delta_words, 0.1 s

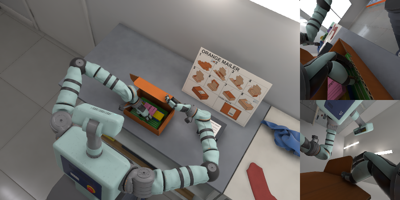R 114 1248 708, -61 0 79, -60 -66 -46, 19, tips 18 27 103, 17 58 105, 4 59 105. L -17 1452 691, 3 100 5, -84 0 54, 29, tips 12 -18 105, 17 -58 105, 3 -61 105. Base. Camera 2300, 1 87 48, 100 -1 0

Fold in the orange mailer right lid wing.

R right 1 down 13 tipaway 4 tipright 6 open 8t494493501i501502500m500500500 L right 1 down 13 away 1 tipaway 0 open 7t501501501i500490501m501499500 B500500500
